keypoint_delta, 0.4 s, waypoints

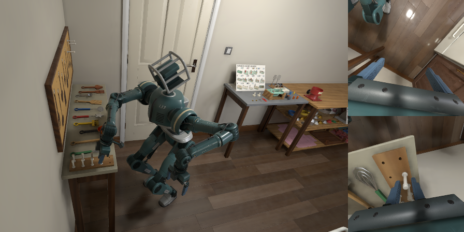R -279 909 856, -24 97 -8, 32 0 -95, 28. L 152 903 727, 0 100 0, 65 0 -76, 110. Base. Camera 961, 8 54 84, 99 -15 0

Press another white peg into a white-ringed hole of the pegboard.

R500509500 L500500500 B500500500
